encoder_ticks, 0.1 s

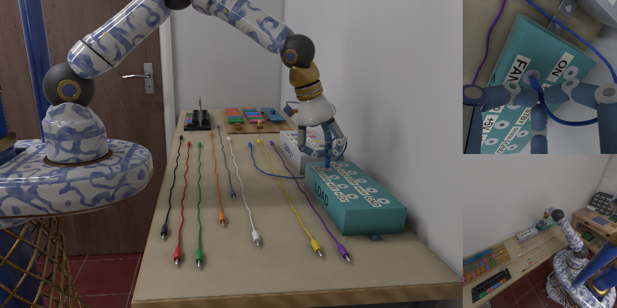R joints -17 45 -39 88 46 42 -40, 660 -82 942, 34 -1 -94, 94 0 34, 10, tips 0 -11 131, 13 6 132, -13 6 132. Torso joints 538. Base. Camera 366 -891 1215, 8 95 -31, 100 -8 0
1857,2554,1603,3047,2567,2529,1593,10,0,-11,131,13,6,132,-13,6,132,538,0,0,2048

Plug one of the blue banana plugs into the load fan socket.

1856,2552,1601,3045,2563,2532,1596,8,0,-8,133,12,7,132,-12,7,132,538,0,0,2048
